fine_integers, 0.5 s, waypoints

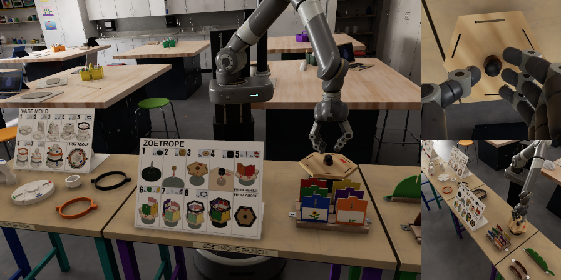R 482 332 168, 6 3 -100, -40 -91 -5, 27, tips 0 -25 175, 30 23 177, 0 25 178, -30 24 178. Base. Camera 1516 -49 673, -91 -5 -40, -2 100 -7
48226,33176,16760,-30301,6409,-762,2681,0,-2550,17475,3034,2343,17745,0,2461,17781,-3034,2388,17759,0,0,0

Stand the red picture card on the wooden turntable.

53784,29219,18668,-29724,-4495,-4155,1470,0,-2010,17541,3034,1865,17759,0,1838,17797,-3034,1909,17772,9,3,1
